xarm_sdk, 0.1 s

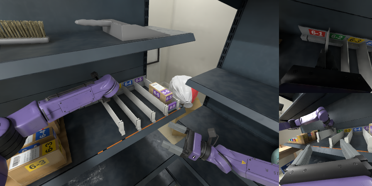R 473 -119 967, 40 90 15, 91 -41 0, 94. L 701 212 987, 59 40 -70, 56 -83 0, 8. Base. Head 0 34. Camera 139 0 1400, 82 0 -57, 0 -100 0
right.set_servo_cartesian([472.5, -118.8, 967.1, 1.9, -81.3, -116.0])
right.set_gripper_position(846)
left.set_servo_cartesian([701.1, 211.9, 986.5, 179.8, -45.4, 34.1])
left.set_gripper_position(68)
base.move(0.0, 0.0, 0.0)
head.move(0.0, 34.5)

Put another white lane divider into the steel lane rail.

right.set_servo_cartesian([472.4, -118.7, 967.1, 1.9, -81.3, -116.1])
right.set_gripper_position(850)
left.set_servo_cartesian([705.3, 213.9, 968.4, 179.8, -45.3, 34.1])
left.set_gripper_position(0)
